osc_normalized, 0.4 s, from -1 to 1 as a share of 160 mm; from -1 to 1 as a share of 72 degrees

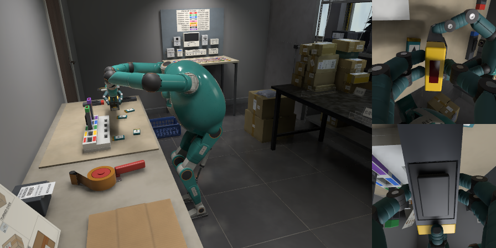R 500 -4 126, 0 71 -71, -100 0 -1, 51, tips 0 -34 145, 12 34 147, -12 34 146. L 498 48 166, 1 -70 -71, -1 -71 70, 19, tips 0 19 146, 12 -17 147, -12 -18 146. Base. Camera 489 1697 637, -24 -89 -38, -96 28 -3

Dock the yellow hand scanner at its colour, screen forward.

[0.000, 0.000, 0.000, 0.000, 0.000, 0.000, 0.42, 0.000, -0.042, 0.028, 0.000, 0.037, 0.013, 0.000, 0.037, 0.012, 0.000, 0.000, 0.000, 0.000, 0.000, 0.000, 0.98, 0.000, -0.103, -0.052, 0.000, 0.073, -0.033, 0.000, 0.066, -0.029, 0.000, 0.000, 0.000]
